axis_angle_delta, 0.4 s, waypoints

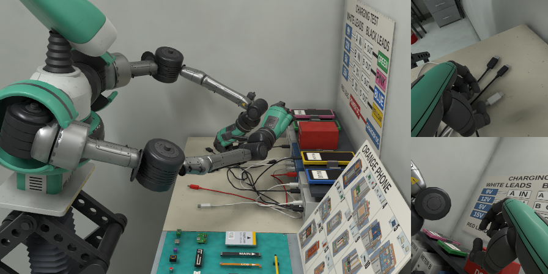R 615 301 188, 39 83 -39, 26 31 91, 7, tips 17 31 106, 18 63 107, 6 43 74, -10 40 66, -21 39 60. L 452 447 22, 8 37 -92, 100 0 8, 7, tips 18 -31 106, 18 -63 108, 7 -44 74, -10 -40 66, -21 -39 59. Base. Camera 504 -1185 714, -8 93 -36, 100 8 -2

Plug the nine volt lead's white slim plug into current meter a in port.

right position: 0.0 -0.2 0.0; rotation: -0.06 0.44 -0.90 0.2; index: 0.0 -0.1 0.0; middle: 0.0 0.0 0.1; ring: 0.0 -0.1 0.0; little: 0.0 0.0 0.0
left position: 0.2 0.3 -2.2; rotation: -0.04 0.58 0.81 14.1; gripper: 0.7; thumb: 0.0 0.0 0.0; index: 0.0 -0.1 0.0; middle: 0.0 0.0 0.0; ring: 0.0 0.0 0.0; little: 0.0 0.0 0.0
base: 0.0 0.0 0.0
